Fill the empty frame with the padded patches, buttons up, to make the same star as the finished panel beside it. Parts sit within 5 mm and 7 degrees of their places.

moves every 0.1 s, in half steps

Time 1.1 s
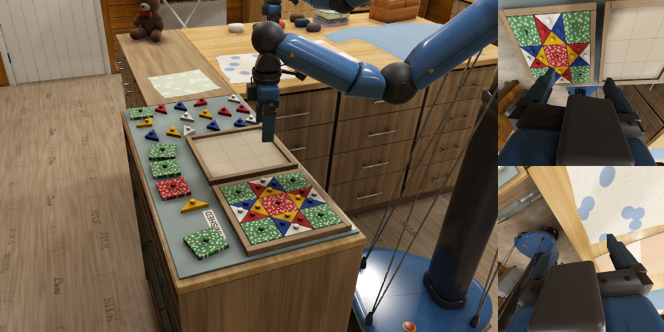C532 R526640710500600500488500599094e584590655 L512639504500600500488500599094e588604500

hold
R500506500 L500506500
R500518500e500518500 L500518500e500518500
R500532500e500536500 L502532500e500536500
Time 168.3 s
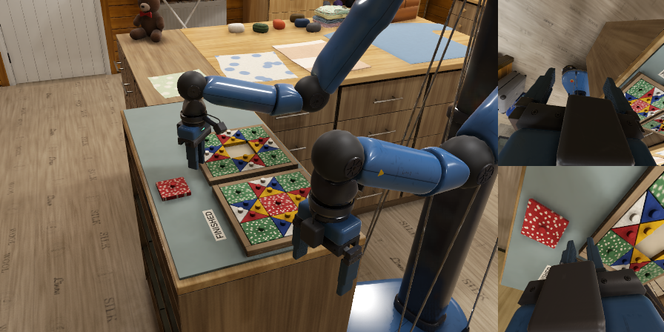C532 R467673517500600500541500591024e544625533 L533647392500600500438500579094e601612428

R421498428500486500500
R435498440498488502500
R458500462498492502500
R479500482
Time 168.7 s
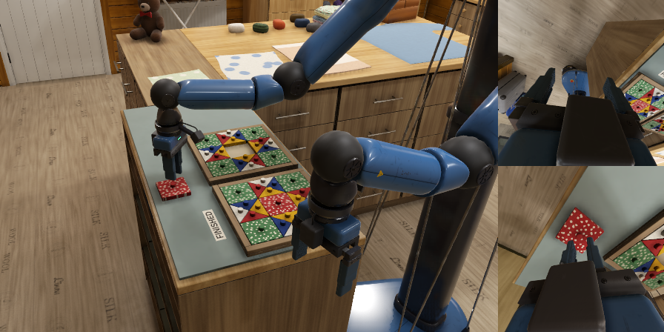C532 R452673503501600500533500595024e530613526 L533647391500600500438500579094e601612428

hold
R500498500
hold
hold
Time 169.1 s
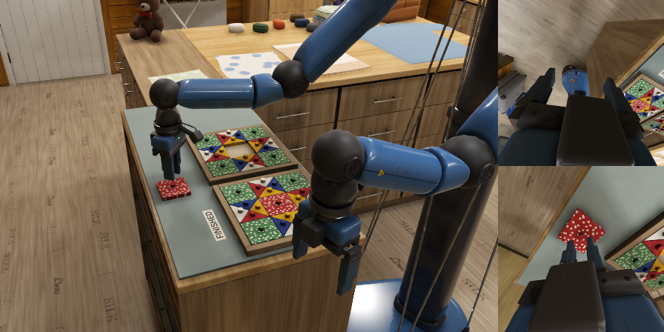C532 R452673503500600500533500595024e529612525 L533647392500600500438500579094e601612428

hold
R498516502
R497532504
R499534504
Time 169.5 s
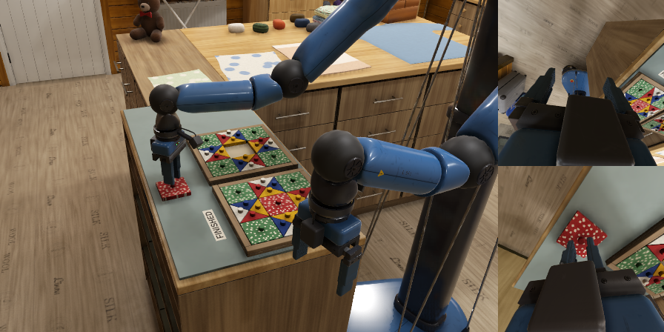C532 R451678503500600500533500595024e528612525 L533647392500600500438500579094e601612428

R500530502
R500520500
R500510500
R500504500
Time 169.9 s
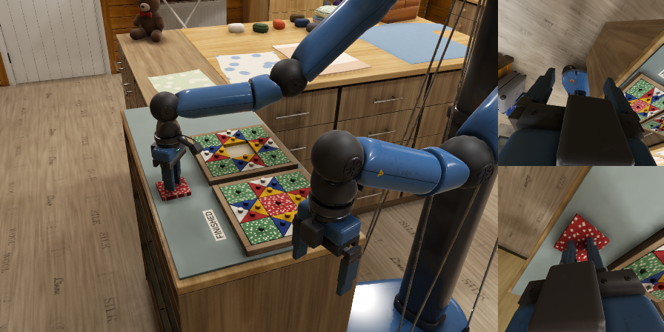C532 R451682504500600500533500595024e527611525 L533647392500600500438500579094e601612428

hold
R502500500
hold
R500500500502500500477
hold
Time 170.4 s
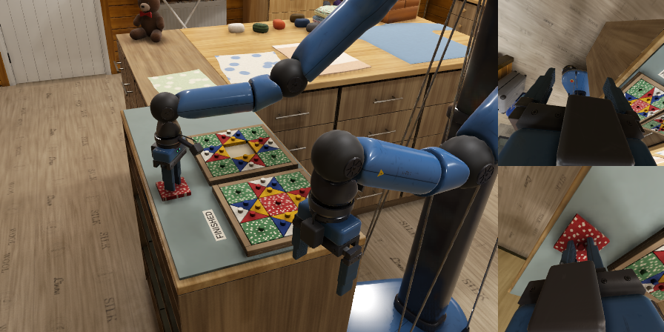C532 R451682504500600500533500595024e527611525 L533647392500600500438500579094e601612428

hold
hold
hold
hold
R502496500
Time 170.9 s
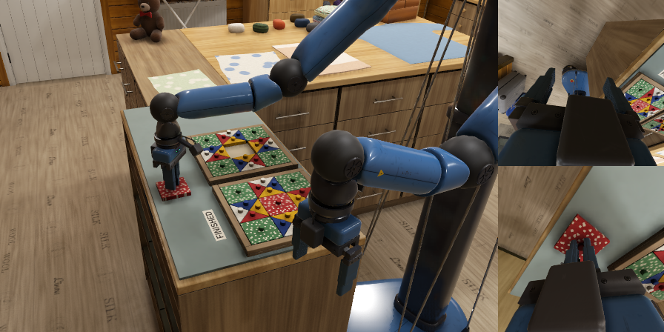C532 R451682504500600500533500595013e527611525 L533647392500600500438500579094e601612428

R500480500
R500464502498500500500
R505460507
R515464517
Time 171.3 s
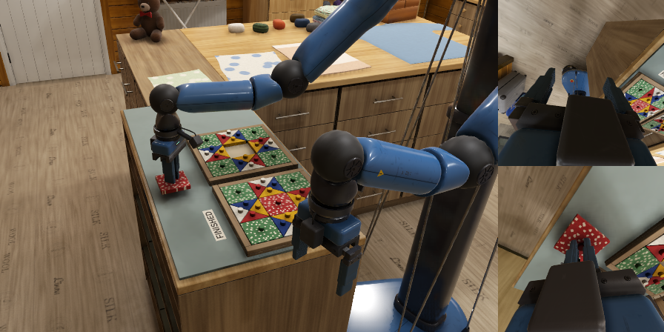C532 R452676504500600500533500595013e529613526 L533647392500600500438500579094e601612428

R534476538
R555488560
R568496576500502500500
R575500586
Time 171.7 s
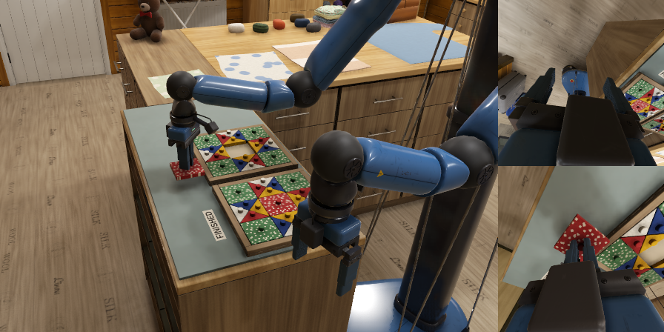C532 R460672514500600499533501594013e540623532 L533647391500600500438500579094e600612428

R578502588
R578500588502502498500
R578500588
R579502586500502500500
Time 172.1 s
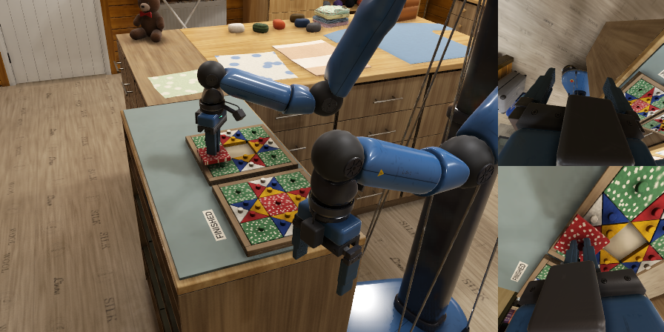C532 R479672535500600500534500594013e557632540 L533647392500600500438500579094e601612428

R575502584
R568500576
R550500555502502498500
R529502533
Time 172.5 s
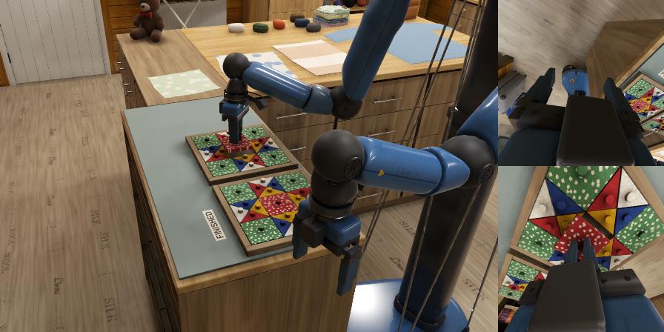C532 R494672551499600499535501594013e570636544 L533647392500600500438500579094e600612428

R512502514
hold
R500500500
hold
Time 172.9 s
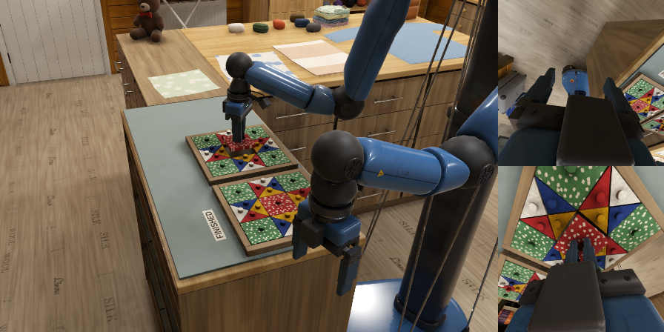C532 R495673553500600500535500594013e572637544 L533647392500600500438500579094e601612428

hold
R502512500500498500500
R502526498
R502530498
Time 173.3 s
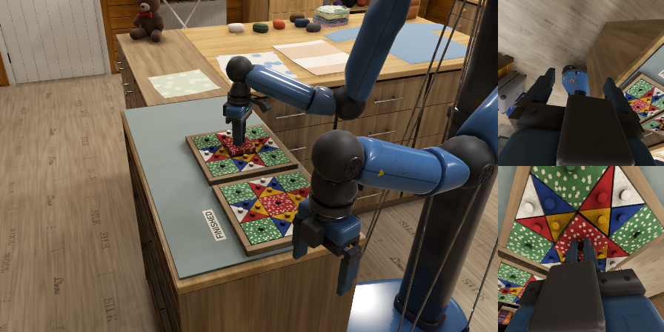C532 R496676553500600500535500594013e572637544 L533647392500600500438500579094e601612428

R500526498
R500518500498500500500
R500510500
hold
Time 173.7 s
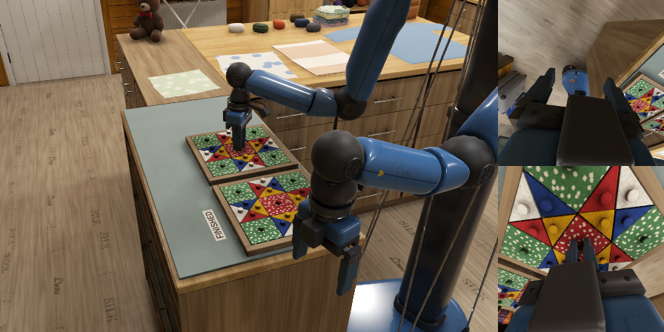C532 R496680552500600499535501594013e573637544 L533647392500600500438500579094e601612428

hold
R500500500500500500528
hold
hold
hold
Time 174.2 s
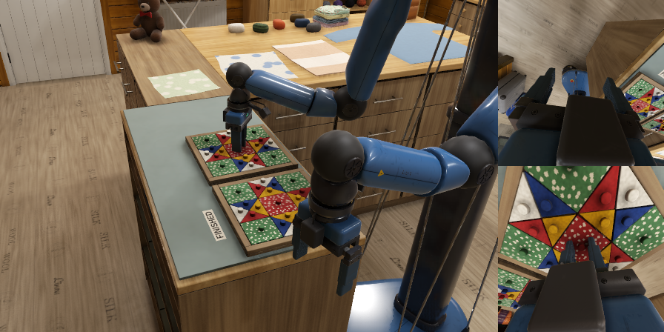C532 R495680552500600499535501594028e573637544 L533647392500600500438500579094e601612428

hold
hold
R500496500
R502486500
